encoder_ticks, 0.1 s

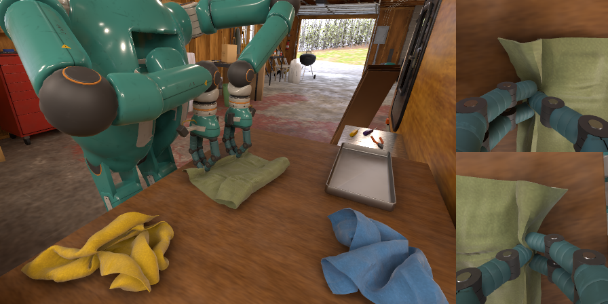R joints 67 33 -73 120 65 -94 -74, 293 -32 827, -1 0 -100, -99 14 1, 0, tips 0 -8 145, 12 2 147, -12 3 146. L joints 104 43 -115 122 -101 51 93, 319 97 824, 0 0 -100, 99 -15 0, 0, tips 0 5 145, 12 -4 146, -12 -4 146. Torso joints 483. Base. Camera 655 -511 1138, -47 78 -41, 85 53 3
2812,2424,1220,3414,2791,984,1200,0,0,-8,145,12,2,147,-12,3,146,3228,2536,740,3442,895,2634,3101,0,0,5,145,12,-4,146,-12,-4,146,483,0,0,2048

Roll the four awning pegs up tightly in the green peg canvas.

2829,2435,1241,3413,2822,974,1191,0,0,19,128,12,-20,134,-12,-17,134,3248,2553,754,3440,936,2644,3073,0,0,-24,126,12,17,134,-12,18,134,483,0,0,2048
